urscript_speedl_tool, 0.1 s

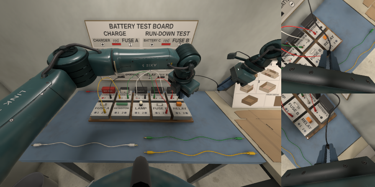R 417 275 405, -26 93 27, 48 -12 87, 10. L 187 276 342, 27 91 31, 51 14 -85, 10. Base. Head 0 38. Camera 469, 0 62 79, 100 0 0

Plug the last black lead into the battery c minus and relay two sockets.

speedl(in_tool([0.120, 0.050, 0.150, -0.04, 0.58, 0.29]), a=5) # right
rq_move(255) # right
speedl(in_tool([0.082, 0.016, 0.131, 0.05, 0.58, -0.32]), a=5) # left
rq_move(254) # left
set_base([0.000, 0.000, 0.00])
set_head([0.00, 0.00])
